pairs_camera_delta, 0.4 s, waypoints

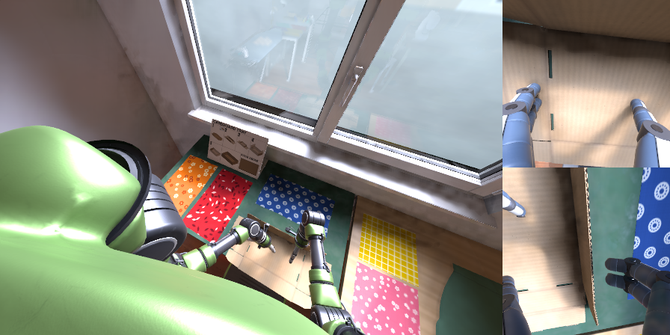R 243 387 882, 5 48 87, 45 -79 41, 119, tips 0 -104 126, 12 32 131, -12 32 131. L 55 420 917, 0 56 83, 89 38 -25, 126, tips 0 75 145, 12 -74 147, -12 -74 147. Base. Camera 1010, 0 -57 -82

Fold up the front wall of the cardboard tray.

R: position x=+0 y=-4 z=-3 rotation rx=+1.5 ry=+0.6 rz=-0.4 grip=-1 thumb thumb_x=+0 thumb_y=+0 thumb_z=+0 index index_x=+0 index_y=-1 index_z=-1 middle middle_x=+0 middle_y=+0 middle_z=+0 | L: position x=-2 y=+6 z=+9 rotation rx=-0.2 ry=-0.2 rz=-0.3 grip=-10 thumb thumb_x=+0 thumb_y=-11 thumb_z=+4 index index_x=+0 index_y=+8 index_z=+3 middle middle_x=+0 middle_y=+12 middle_z=+4 | base forward=+0 left=+0 turn_left=+0.0
